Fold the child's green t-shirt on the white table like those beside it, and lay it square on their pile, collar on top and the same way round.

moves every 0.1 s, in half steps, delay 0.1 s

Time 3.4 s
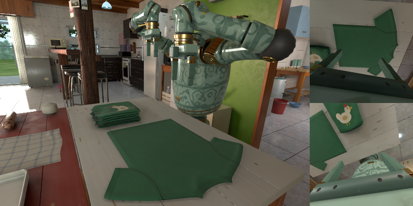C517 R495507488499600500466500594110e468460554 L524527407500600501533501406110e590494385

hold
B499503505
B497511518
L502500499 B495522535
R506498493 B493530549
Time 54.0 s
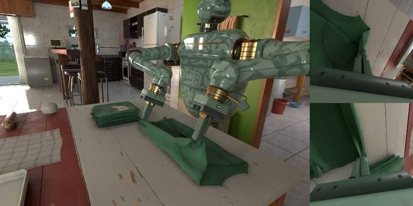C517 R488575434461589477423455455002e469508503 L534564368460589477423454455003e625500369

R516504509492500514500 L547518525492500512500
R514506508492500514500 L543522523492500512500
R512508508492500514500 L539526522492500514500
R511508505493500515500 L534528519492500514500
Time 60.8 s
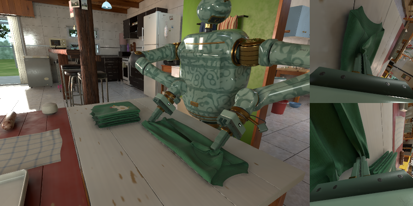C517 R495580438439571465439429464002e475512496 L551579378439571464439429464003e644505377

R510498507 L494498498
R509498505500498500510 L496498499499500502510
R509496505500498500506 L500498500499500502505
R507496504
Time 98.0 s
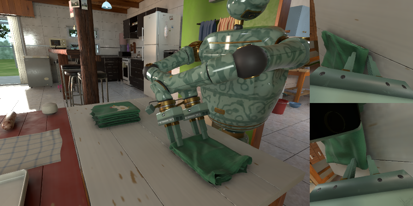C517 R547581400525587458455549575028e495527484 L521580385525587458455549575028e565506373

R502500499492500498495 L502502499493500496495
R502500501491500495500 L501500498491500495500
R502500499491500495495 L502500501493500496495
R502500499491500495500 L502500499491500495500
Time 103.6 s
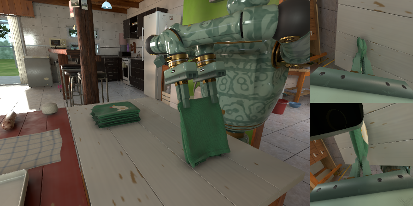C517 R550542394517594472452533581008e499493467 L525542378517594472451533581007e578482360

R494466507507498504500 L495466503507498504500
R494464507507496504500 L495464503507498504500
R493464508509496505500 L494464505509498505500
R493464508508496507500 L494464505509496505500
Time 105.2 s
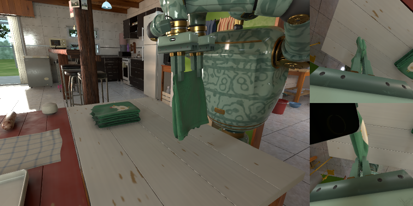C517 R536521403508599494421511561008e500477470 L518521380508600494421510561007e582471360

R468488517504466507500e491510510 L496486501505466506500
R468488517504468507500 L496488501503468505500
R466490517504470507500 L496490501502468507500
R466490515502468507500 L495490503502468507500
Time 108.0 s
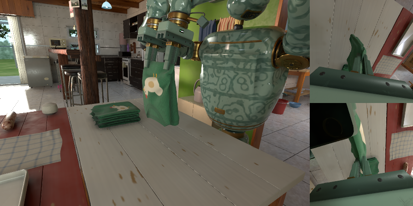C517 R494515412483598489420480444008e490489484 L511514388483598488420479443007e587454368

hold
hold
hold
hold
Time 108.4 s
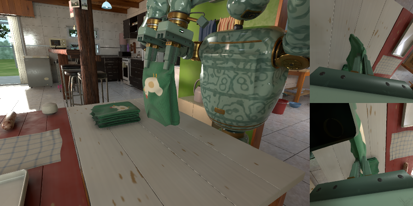C517 R494515412483598489420480444008e490489484 L511514388483598488420479443007e587454368

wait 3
B500498500
B501491498
B502480496
B503467494
L496500507498500499500 B504457493
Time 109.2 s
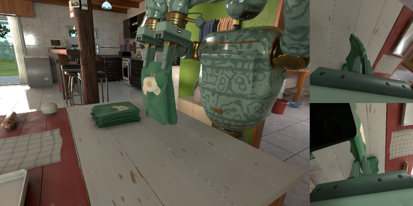C517 R491515416483598489419480444008e487489488 L508514391482598489420479444007e584454371

B504449492
B504444491
B505440490
B505440489
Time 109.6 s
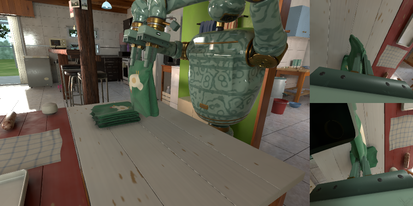C517 R476515436483598489418480447008e474489508 L492515411482598489418479446007e567454389

B505442490
B505447491
B504454492
B503463494
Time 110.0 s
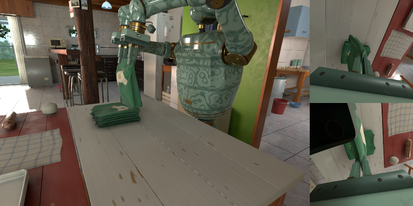C517 R458515460483598490416480449008e458489532 L473515435482598489417479449007e548454410

B502474496
B501487498
hold
hold
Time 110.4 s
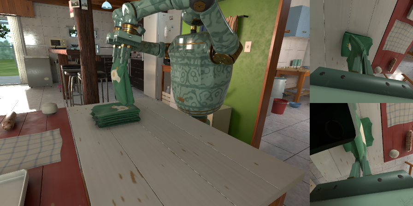C517 R450515472482598490416480450008e451489543 L465515446482598489416479450007e540454421

hold
hold
hold
hold
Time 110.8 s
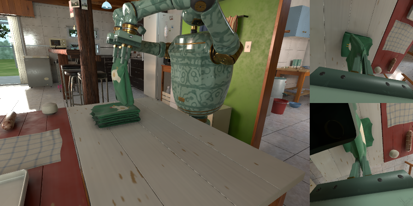C517 R450515471482598490416480450008e452489543 L465515446482598489416479450007e540454420

L502498499
hold
hold
hold
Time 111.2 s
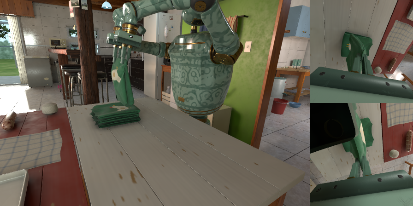C517 R450515471482598490416480450008e452489543 L466514446482598489416479450007e540454420

hold
hold
hold
hold
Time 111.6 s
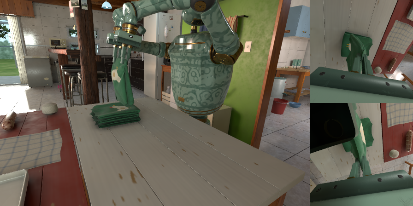C517 R450515471482598490416480450008e452489543 L466514446482598489416479450007e540454420

hold
hold
R498498499499498502500 L498500499
R493498496498498501500 L492500498
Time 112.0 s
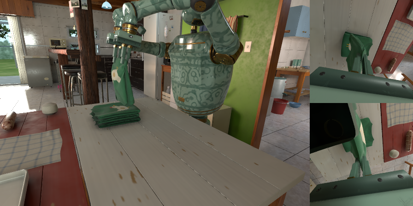C517 R450515471482598490416480450008e452489543 L466514446482598489416479450007e540454420

R486498492497498503500 L485500493498500501500
R478500489 L481498488497500503500
R475500486496500505500 L476498484498498506500
R470498481496500507500 L470498483498498506500
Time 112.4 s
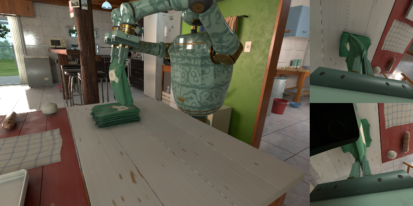C517 R447515470481598489417478450008e452490542 L462515444481597488416478450007e538455421

R465498479496500507500 L464500481496500507500
R460498480496500507500 L461500478496500507500
R459498477496500507500 L459500477496500507500
R458498475495500509500e511520472 L458498475495500509500
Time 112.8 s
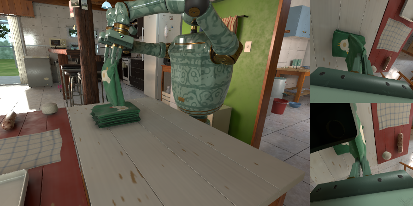C517 R439515465477596486417473450008e453493538 L455515439477596486417473450007e535459422

R458498475495500509500e512520468 L458498475495500509500
R457498477495500509500 L459498477495498509500
R458500479495500509500 L459498477495498509500
R461498478495500509500 L461498478496500507500
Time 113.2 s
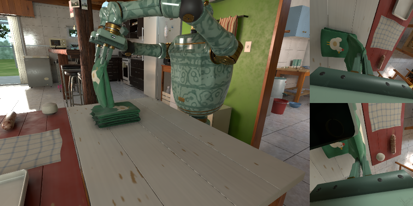C517 R430515459472595483419467451008e456496532 L445515434472594483419467451007e530463424

R465498479495498509500 L465500479496500507500
R468498480495498509500 L468498482496500507500
R470500483495500509500 L470500483496500507500e487510515
R470502483495500509500 L471502485495500509500
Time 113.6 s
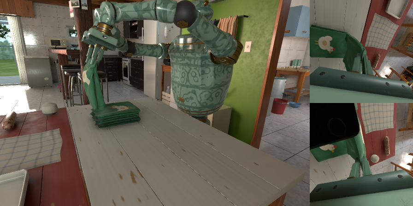C517 R422515454467592480421462452008e458497527 L437515429468592480421462452007e526467427

R472504483495500509500 L472506483495500509500
R474506484496500507500 L474508484496500507500
R477508487496500505500 L479510487496498505500
R484510491496500505500 L484510491498498506500
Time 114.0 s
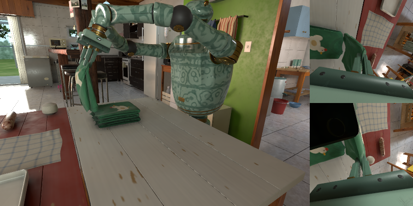C517 R415516450463590477423457453008e460496524 L430516425463590477423457454007e523471430

R493514496 L491514495499500504500
R498518499 L496518499
R498524499 L498524499
R498526499 L500526500
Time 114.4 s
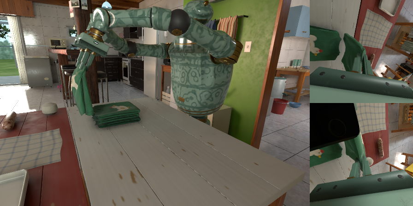C517 R413519449461589476424454454008e460498524 L428520423461589476424455454007e521474430

R500526500 L500526500
R502524501 L500524500
R500518500 L502518501
R500512500 L502512501
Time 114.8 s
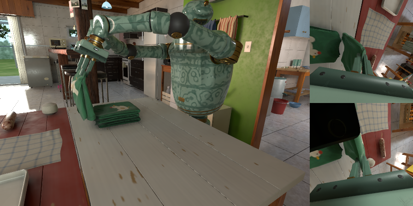C517 R412526449461589476424454454008e460502525 L427526423461589476424455454007e521476429

hold
R502500501
hold
hold
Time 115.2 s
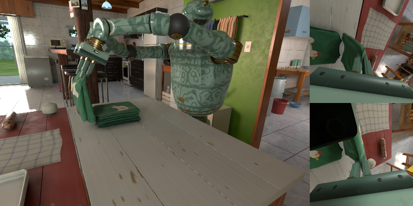C517 R412527449461589476424454454008e460503525 L427527423461589476424455454007e521477429

hold
hold
hold
hold
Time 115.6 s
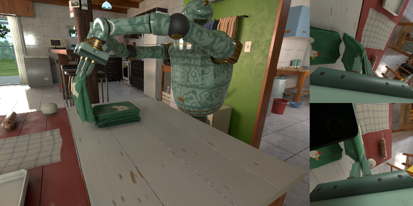C517 R412527449461589476424454454008e460503525 L427527423461589476424455454007e521477429

hold
hold
hold
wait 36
R503500503 L502502501
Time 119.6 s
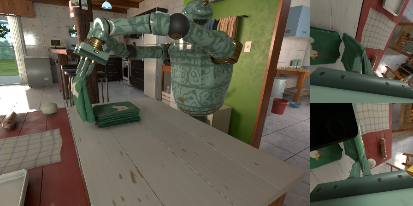C517 R412527449461589476424454454008e460503525 L427527423461589476424455454007e521477429

R507504504 L504506501
R509508505 L507508504499500502500
R511510505499500502500 L511510505
R512512508 L513510506499500502500e509488490
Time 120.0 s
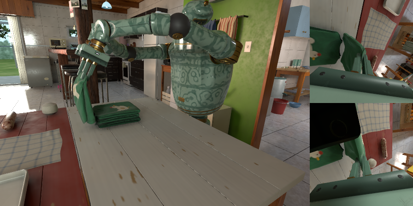C517 R413529449461589476424454454008e459504526 L428529424461589476424454454007e521477428

R512510508499500502500 L512508508
R514506508499500504500 L514504508497500503500
R517504512 L518504510
R521502513499500504500 L523502513499500504500
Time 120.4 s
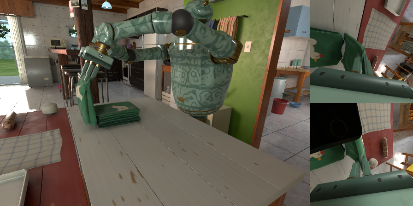C517 R416531451459588476425452455008e458508529 L431531425459588475425452455007e523474425

R525502514499500504500 L524500516499500504500
R527502514497500503500 L526500516499500504500
R526502516497500503500 L526502516496500505500
R526504516498500506500 L527504514496500505500
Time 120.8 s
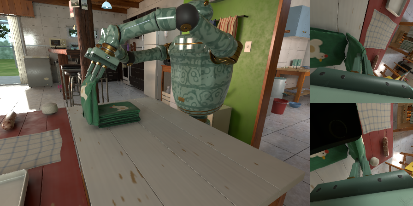C517 R422532454457586474426449456008e456512534 L437532429457586474426450456007e527470422

R526504516498500506500 L527502514496500505500
R527504514496500505500 L526506516498500506500e513478498
R524508516496500505500 L526508516496500505500
R526514516496500505500 L526512516496500505500
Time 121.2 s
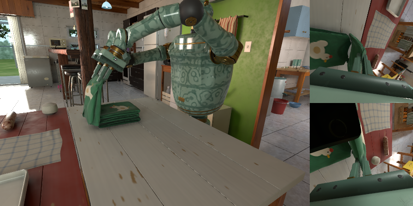C517 R427533458453584472428445457008e454515539 L442534432453584472428446457007e531466421

R528516517496500507500 L528516517496500507500
R529518515496500507500 L528518517496500507500
R527518514498500508500 L526516516496500507500
R525516514498500508500 L523516513496500507500
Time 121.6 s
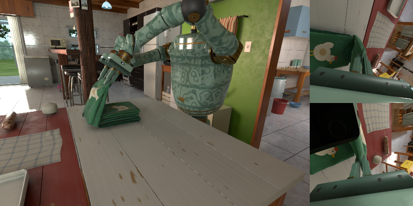C517 R433538461449581469431441459008e454520544 L448537436449581470431441459007e533463420

R521514513496500505500 L522514511496500505500
R514510508497500503500 L516510509499500504500
R509506505 L510506507499500504500e502506492
R505504504
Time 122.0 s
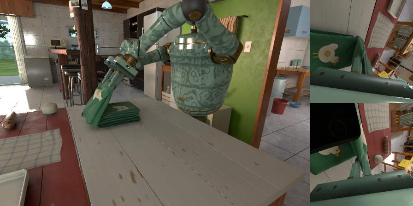C517 R437540463446578468433437460008e454523547 L452540438446578468433438460007e533462420

hold
R502498501499500502500
hold
hold
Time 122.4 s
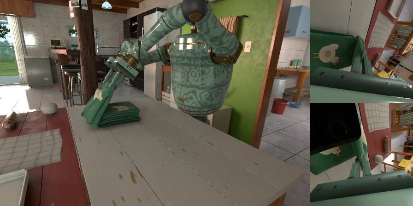C517 R437541464446578468433437460008e454524547 L452541438446578468433437460007e533463420

hold
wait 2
R503502503499500502500 L506502502499498502500
R507506506499500504500 L509508505497498503500
R512512510496500505500 L514512508496500505500
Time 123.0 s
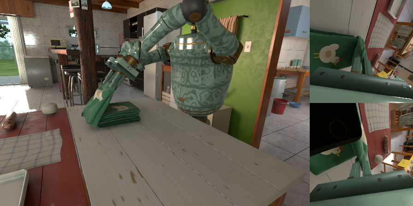C517 R438541464445577468434437460008e454524548 L453541438446577467434437460007e533463420

R519516512496500507500 L519516512496500507500
R523520513495500509500 L523520513495500509500
R525524514495500509500 L525524514495500509500e493518494
R523522513495500509500 L523524515495500509500e491530489
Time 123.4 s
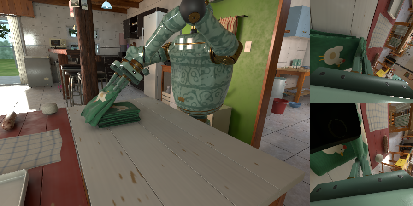C517 R442546467441573465437432462008e454528551 L457546441442573465437432462007e532464420

R521522513495500509500 L521522515495500509500e490528493
R521522513496500507500 L521520513495500509500
R519522512496500507500 L521520513496500507500
R517520512496500507500 L520522510496500507500
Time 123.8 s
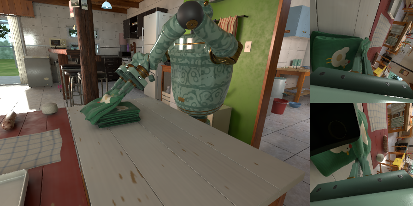C517 R446550469438569463441428464008e456533554 L461550443438569463441427464007e530469419

R520520510498500508500 L518522510496500505500
R520520510498500506500 L517522512496500505500e488528498
R518520510496500505500 L520520510496500507500e490540493
R516520509496500505500 L518520510496500507500e492532493
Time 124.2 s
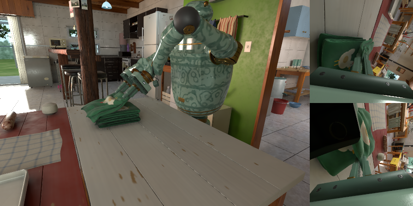C517 R450556472435565461445424466008e457537556 L466556446435564460445424467007e528473420

R517518512496500507500e511514512 L517518512496500505500
R521520513496500507500e509522511 L521520513496500505500
R519522512498500506500 L519520512496500505500e490532499
R518516510498500506500 L518516510496500505500e493540494
